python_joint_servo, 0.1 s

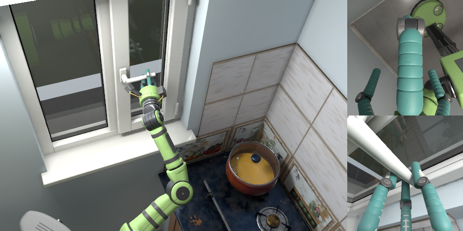R joints 141 70 -102 83 -120 47 -57, 588 -517 1600, 96 -26 -1, 1 0 100, 25. L joints 159 32 -130 82 142 -105 36, 399 214 1441, 0 0 -100, 0 -100 0, 102. Torso joints 873. Camera -407 -132 2694, 55 -29 -78, -38 -92 7
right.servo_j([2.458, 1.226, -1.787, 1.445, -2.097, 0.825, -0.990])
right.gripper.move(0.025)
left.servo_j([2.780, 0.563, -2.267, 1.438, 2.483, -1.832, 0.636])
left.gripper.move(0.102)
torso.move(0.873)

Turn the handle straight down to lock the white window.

right.servo_j([2.433, 1.234, -1.778, 1.455, -2.083, 0.829, -0.890])
right.gripper.move(0.000)
left.servo_j([2.771, 0.557, -2.267, 1.428, 2.481, -1.831, 0.631])
